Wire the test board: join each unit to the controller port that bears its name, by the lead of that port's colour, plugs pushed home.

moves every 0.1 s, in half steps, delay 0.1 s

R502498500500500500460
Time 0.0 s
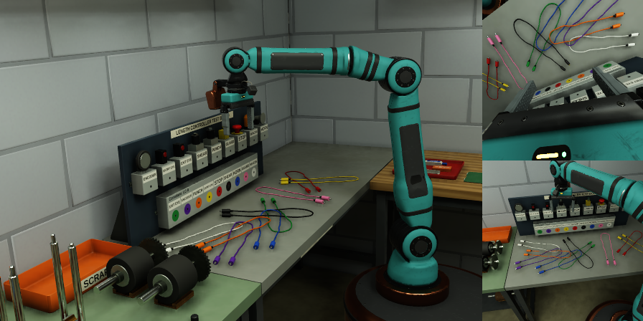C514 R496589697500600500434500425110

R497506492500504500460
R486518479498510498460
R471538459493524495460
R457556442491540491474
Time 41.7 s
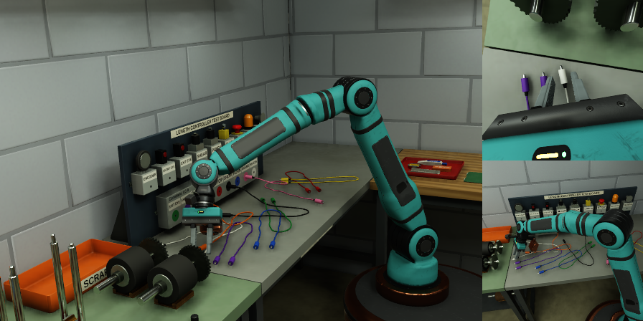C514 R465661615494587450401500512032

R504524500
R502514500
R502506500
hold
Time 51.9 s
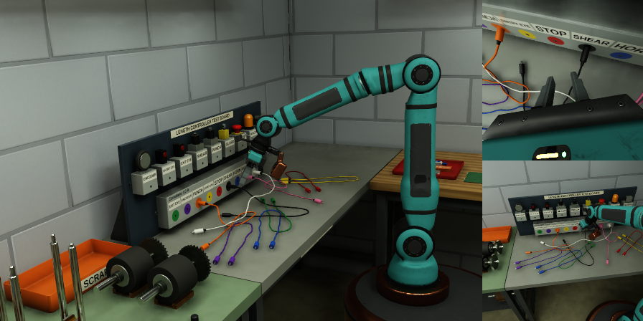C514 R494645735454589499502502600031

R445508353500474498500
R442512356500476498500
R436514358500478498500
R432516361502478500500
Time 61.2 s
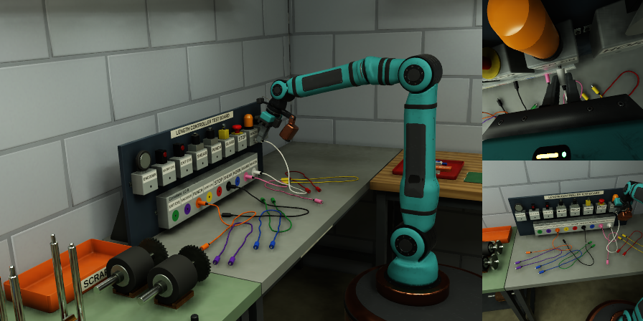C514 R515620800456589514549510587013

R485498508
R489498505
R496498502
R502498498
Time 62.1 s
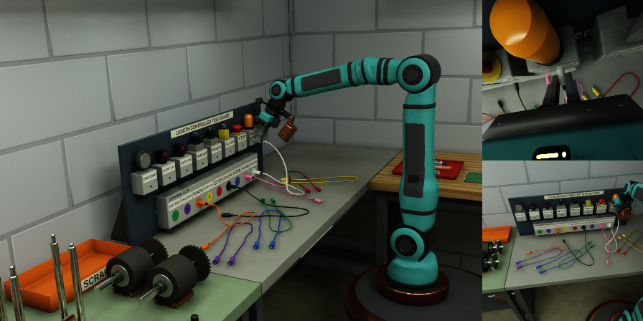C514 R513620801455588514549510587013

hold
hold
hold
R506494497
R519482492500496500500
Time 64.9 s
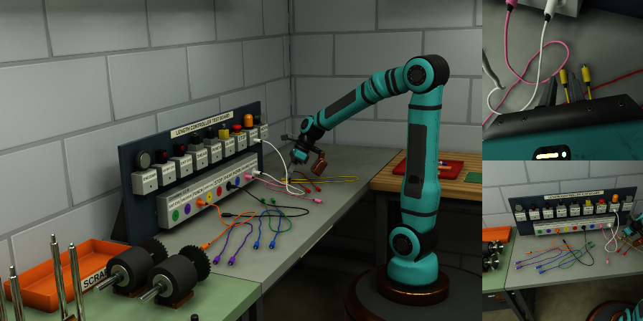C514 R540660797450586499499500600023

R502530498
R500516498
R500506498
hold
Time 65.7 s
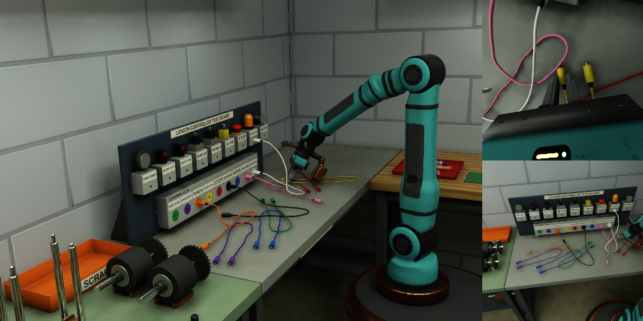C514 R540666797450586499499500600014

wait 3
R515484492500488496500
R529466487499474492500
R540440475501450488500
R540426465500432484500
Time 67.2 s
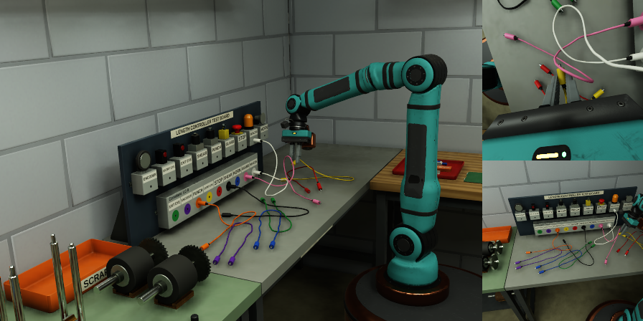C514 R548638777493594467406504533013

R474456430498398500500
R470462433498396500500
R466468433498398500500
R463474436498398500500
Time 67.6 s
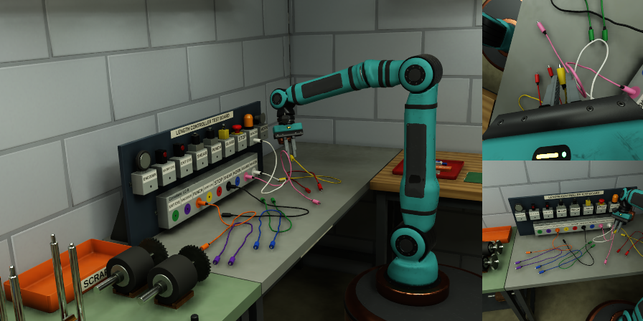C514 R543630765514594469404505471013

R461478438496398500500
R459480440496398498500
R457484442496398498500
R456488445496398498500
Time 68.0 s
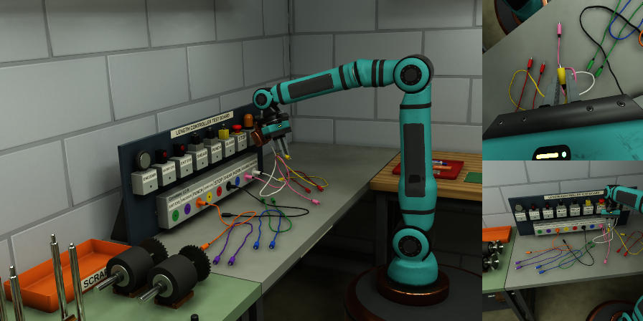C514 R537627756529594479433504425013

R454494447496398496500
R450496449498398496500
R448502449499400494500
R444506450499400494500
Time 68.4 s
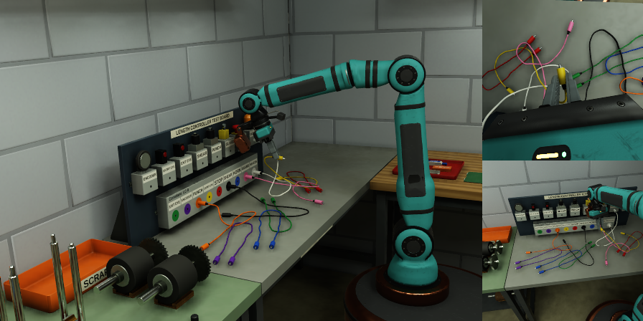C514 R527626746538592502498503400013

R442512450499398494500
R438516453501398494500
R434524453503398494500
R432528451503398494500
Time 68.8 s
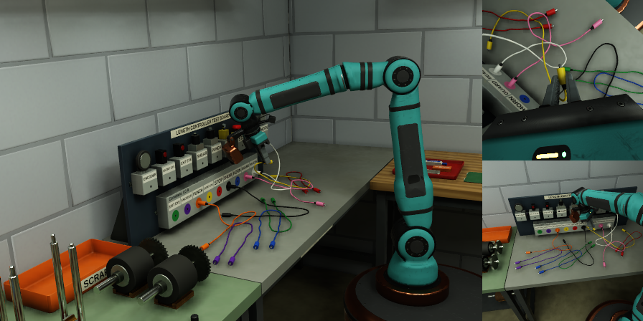C514 R518628738535591523550502413013

R432532451504398496500
R432536453504398498500
R435540457504398498500
R435542461506398499500
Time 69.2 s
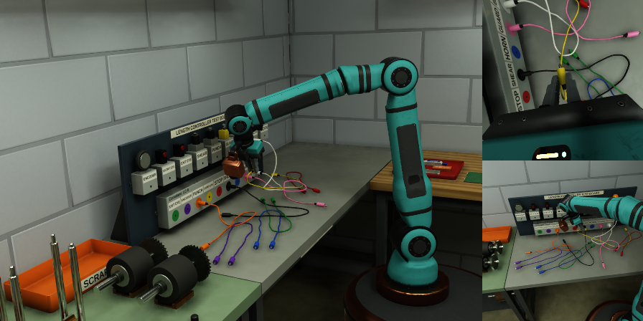C514 R506634730518589542591501458013

R440542466506398499500
R442542468506396501500
R445542472504396502500
R444540470504398504500
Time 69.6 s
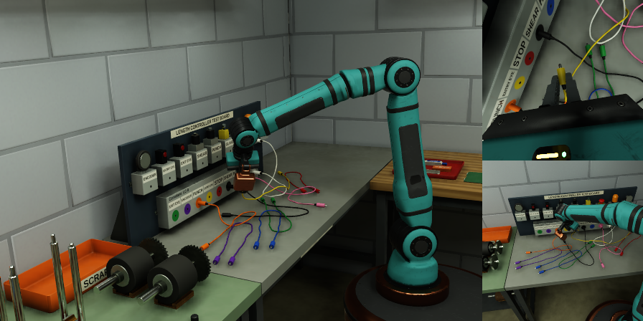C514 R494642723491587548598500519013

R443540472505402506500
R441540474505408506500
R440536485503424506500
R443528496500444504500
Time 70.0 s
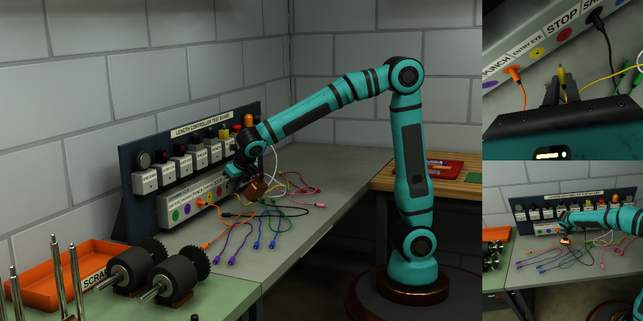C514 R482650718461585535565499576013

R456518505500468502500
R473506507500484502500
R489500505
hold
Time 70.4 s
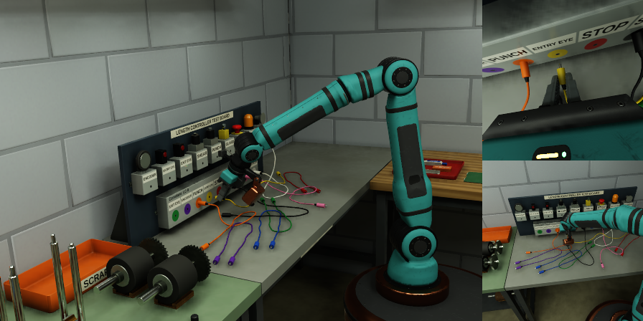C514 R475654718454585526549500587013

hold
hold
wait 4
R491496505
R483496510498500498500
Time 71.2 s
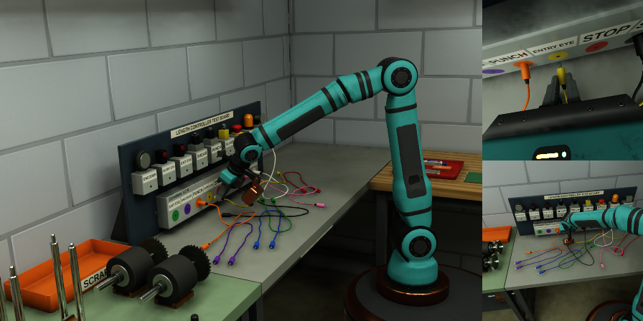C514 R475654718453584526549500587013

R479496512
R485496510
R489496507
R489496507
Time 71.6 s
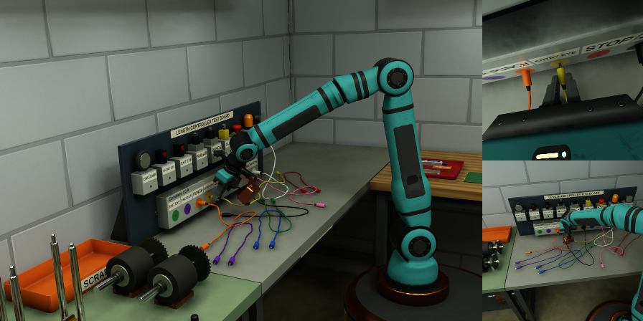C514 R471653720454585525549500587013

R485496508
R485496508
R487498508
R492498505
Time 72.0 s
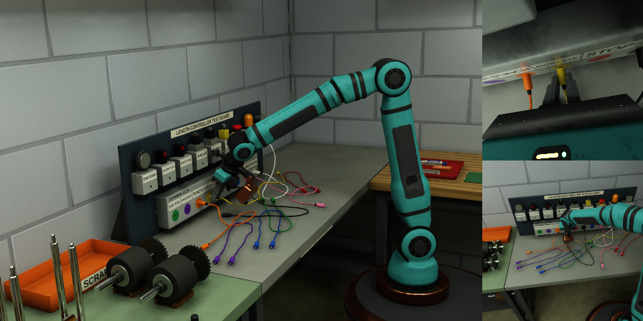C514 R470653721455586525549500587013

R498498500
R502498498
R504498498
hold
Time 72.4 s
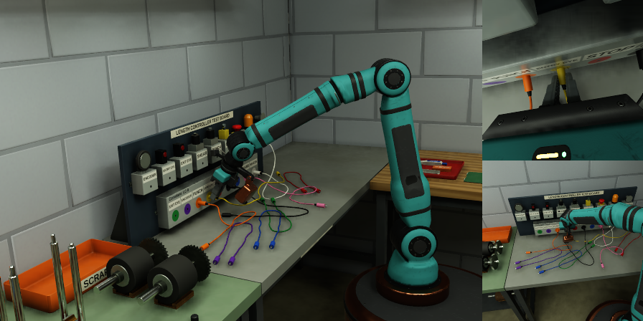C514 R469653721455585525549500587013

hold
R504496500500500500518
hold
hold
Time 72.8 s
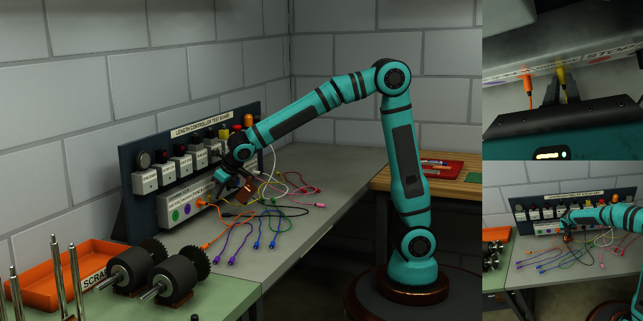C514 R469654721454585525549500587017

hold
R508490497
R517480490
R532470476500494498500
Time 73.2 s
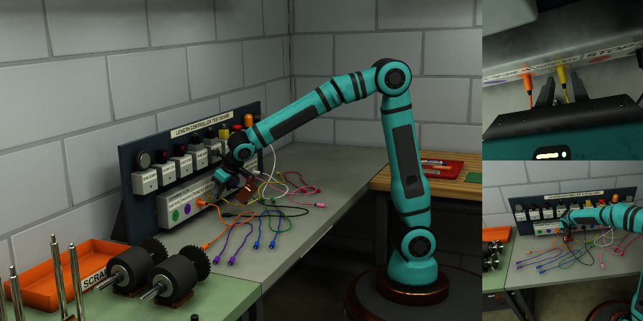C514 R470653721454585525549500587031

R548468460497484494500
R554486444495472489500
R551514434492464485500
R538540441494464483500
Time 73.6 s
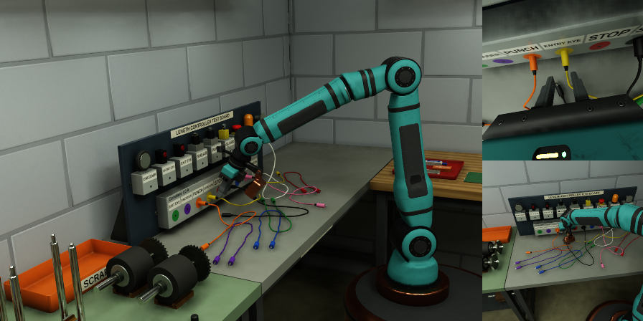C514 R478650712456588517536500593031

R524550461495474489500
R512544483497486494475
R508530495
R504514500500498500495
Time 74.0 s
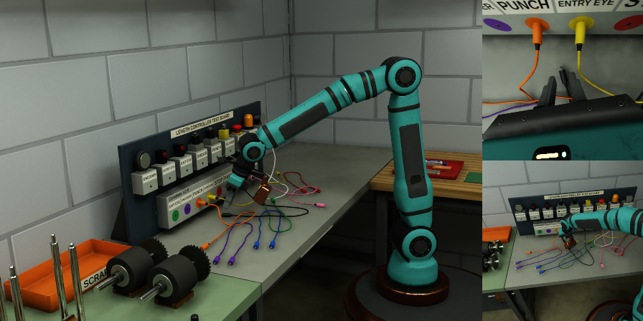C514 R481658707459591511525500597015

R502504500
hold
hold
hold
hold
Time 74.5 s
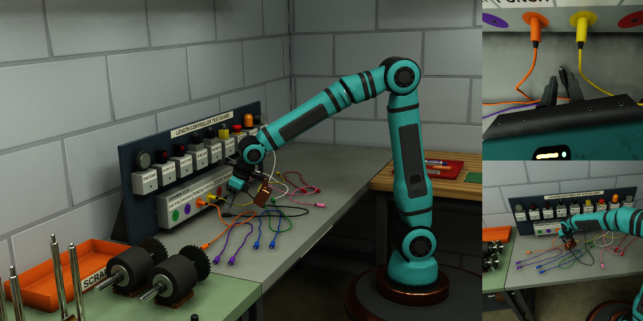C514 R481659707459591510525500597021

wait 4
R504502500500496500500
R504510500500490500500
R504520500
R502528500
R502528500
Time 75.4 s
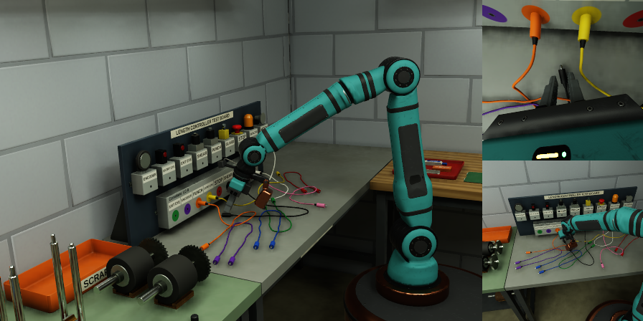C514 R481661707459591509521500598021

R502524500
R502514500
hold
hold
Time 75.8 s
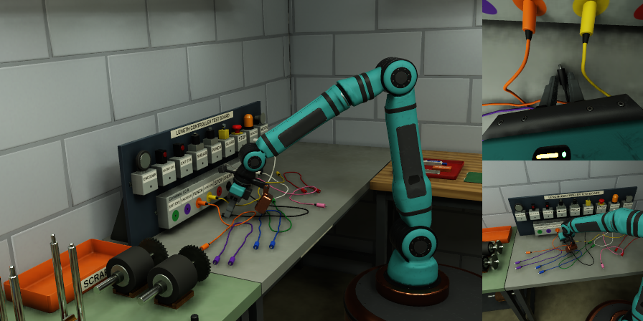C514 R481666707459591509520500598021

R502498502
R502498502500500500479
hold
hold
hold
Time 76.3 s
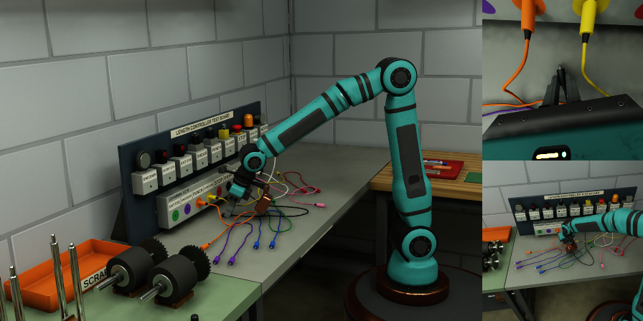C514 R481666707459591509520500598013

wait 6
R502472502
R502446502500502500500
R502408500500508500500
R498384500500518500500
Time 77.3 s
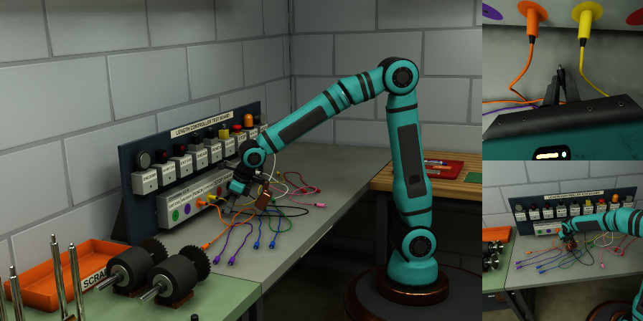C514 R481661707459591509521500598013

R489364505500530500500
R479354510500538502500
R475354513500536502500
R477362513500530502500
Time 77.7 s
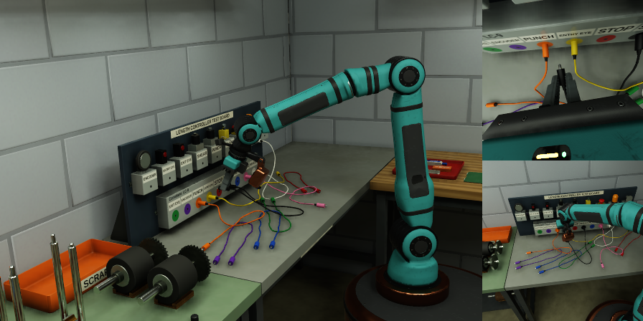C514 R479638708461591516538500593013

R474392517500520502500
R466428522500512502500
R466466520
R475486515
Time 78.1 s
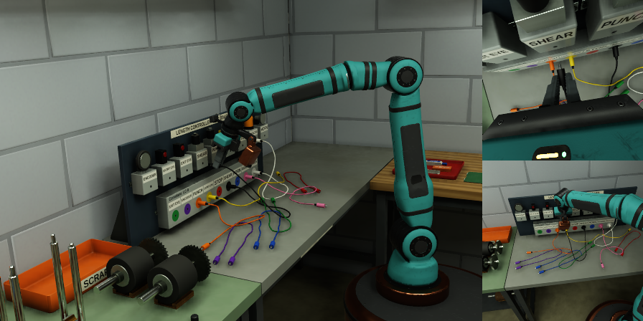C514 R473621711462590520549501587013

R491494507
hold
hold
R502498500
hold
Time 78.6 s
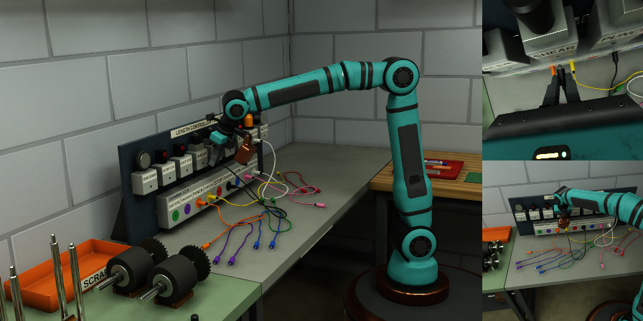C514 R471620713462590520549501587013

R502498500
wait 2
R492498505
R483498510
R479498512
R483498510
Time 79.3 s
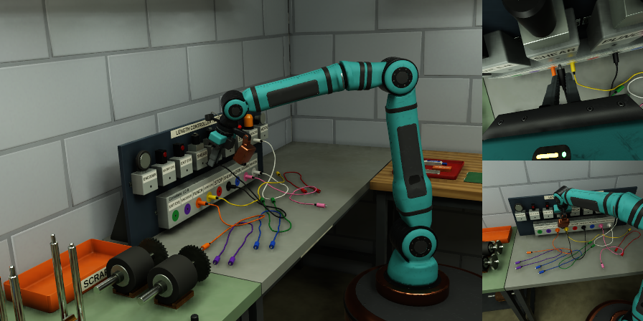C514 R470620713462590520549501587013

R487494510
R487494508
R485494510
R485496510
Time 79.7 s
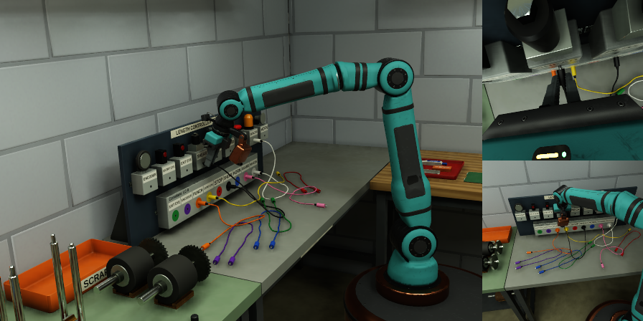C514 R467620715463591520549500587013

R487496508502500504500
hold
R498498502
R502498500
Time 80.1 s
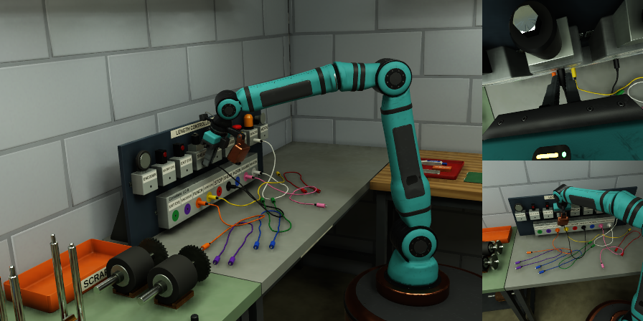C514 R466620715464591521549500587013

R504498500
hold
hold
R504498500500500500519
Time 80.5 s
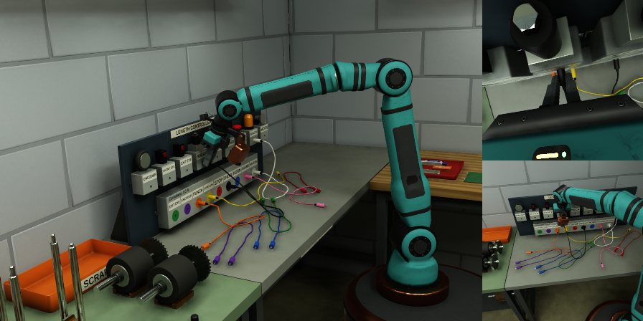C514 R466620715462590521549500587013

hold
hold
R502496500
R512488501500502500500
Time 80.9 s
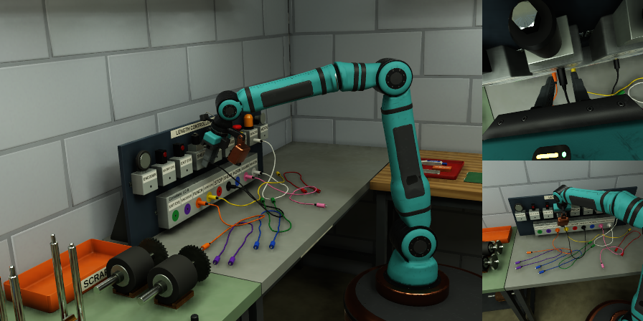C514 R466620715463590521549500587032

R528472499500504500500
R554464514500512500500
R579466541500520502500
R597482578500528500500
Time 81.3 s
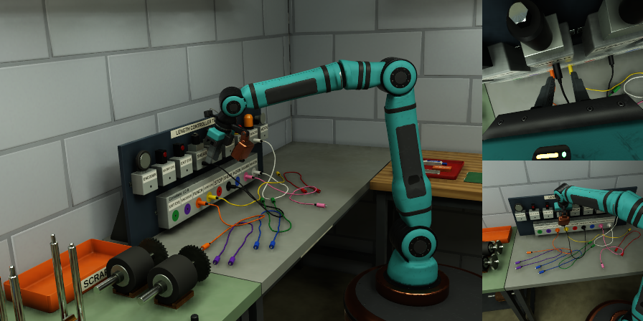C514 R471616716464590522552500585032

R602496605500532500500
R602504621500536500500
R597504630500540500500
R599498630500542500500
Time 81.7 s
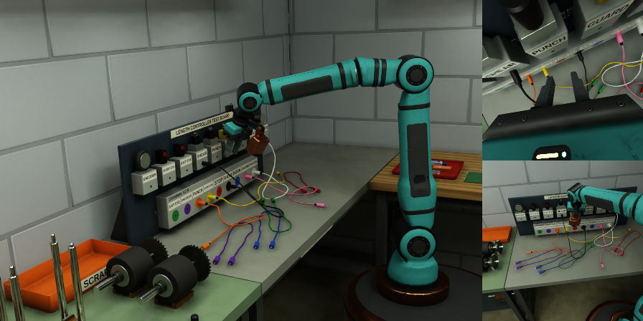C514 R488616734468590529568501574032

R601492630500544498500
R608490623500542498500
R616488616500542498500
R626490605502540498500
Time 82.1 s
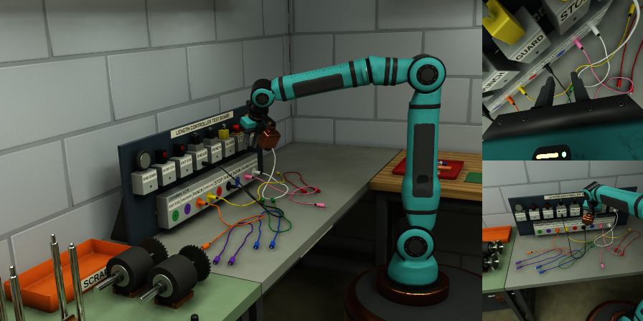C514 R506615756477591535584501554032

R635492594502538500500
R640502585502536500500
R642510581500534500500
R634522586500532498500
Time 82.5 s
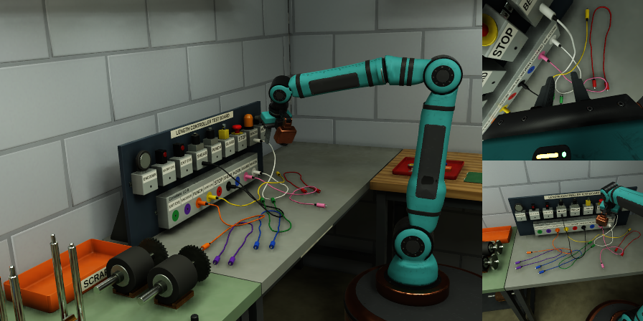C514 R529615772485591540594501534032

R619538595500528498500
R593556608502524498500
R557570618502520498500
R522580624502516500500
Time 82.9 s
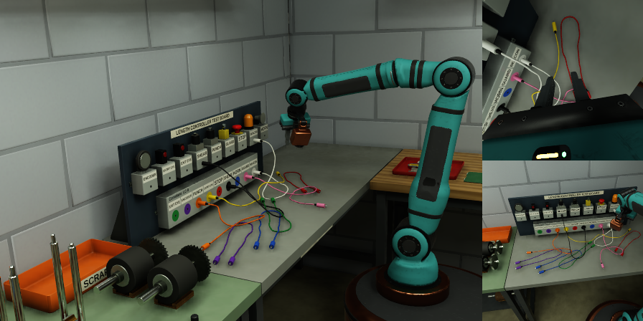C514 R550624791492591541599500517032

R490586626500512500500
R468588624500508500500
R453588622
R444588615502504500500
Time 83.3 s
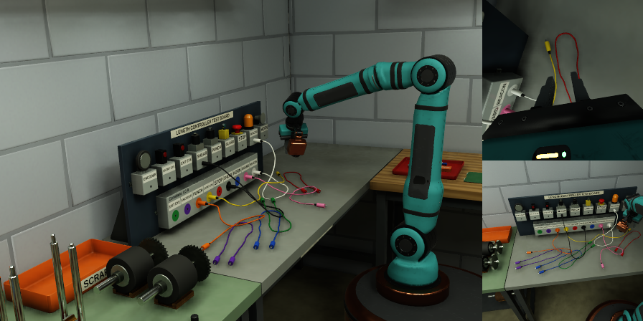C514 R547637810495591541599500512032

R444588607502502500500
R448580590
R457570569
R471552544
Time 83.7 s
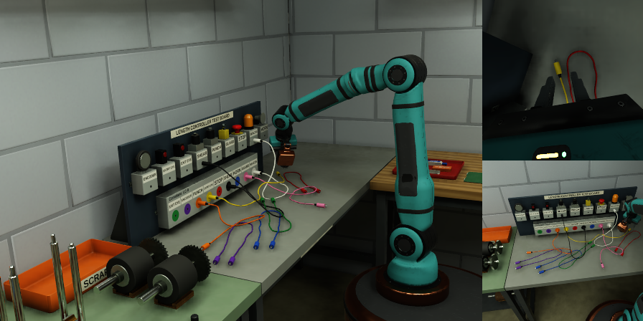C514 R538654830496591541599500510032

R482534522
R493518509
hold
hold
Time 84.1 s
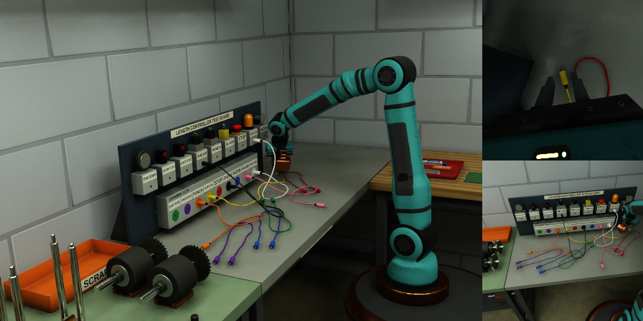C514 R535659833496591542599500510032

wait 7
R500498498
hold
hold
R501504494500496500500
R503512492500490500500
R503522492
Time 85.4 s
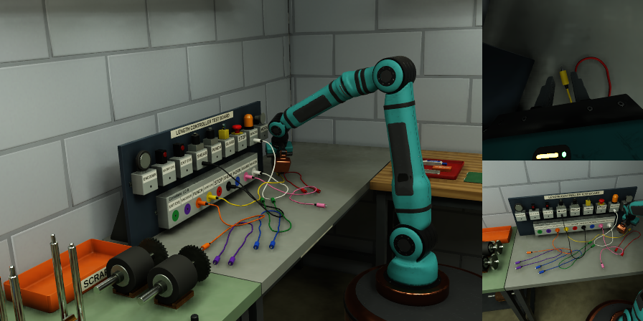C514 R535659832495591542599500512032

R504528496
R502528498
R500524498
R500514498
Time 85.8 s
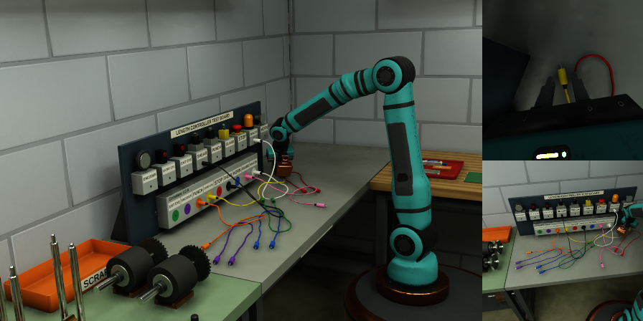C514 R535664832494591541599500515032

hold
R502504500
hold
R502504500500500500468
hold
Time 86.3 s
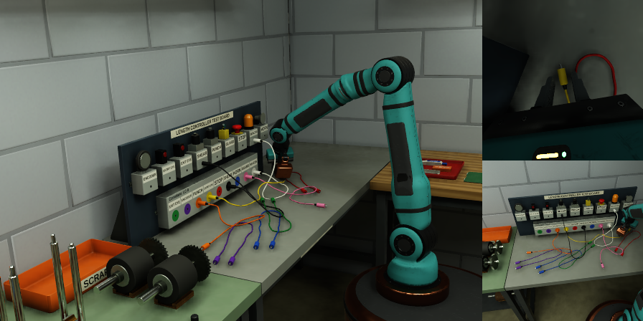C514 R535665831494591542599500515032

hold
hold
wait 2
R502480496496498502500
R509458487492496503500
